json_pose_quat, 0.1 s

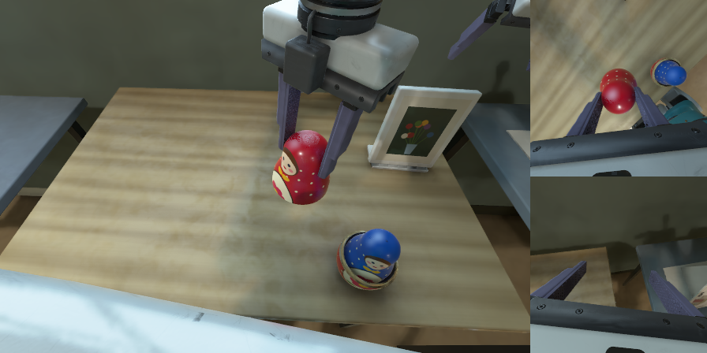R 673 -351 206, 60 -11 -79, -17 -98 1, 128. L 368 -6 192, 0 1 -100, -57 -82 -1, 62. Base. Head 10 54. Camera 142 13 437, 58 10 -81, 17 -98 0
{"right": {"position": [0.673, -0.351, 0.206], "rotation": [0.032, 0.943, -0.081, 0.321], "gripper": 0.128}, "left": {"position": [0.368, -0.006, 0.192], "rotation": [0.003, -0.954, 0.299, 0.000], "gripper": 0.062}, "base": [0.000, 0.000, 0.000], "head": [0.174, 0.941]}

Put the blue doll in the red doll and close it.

{"left": {"position": [0.348, -0.036, 0.201], "rotation": [-0.001, -0.975, 0.223, -0.002], "gripper": 0.051}, "head": [0.175, 0.941]}
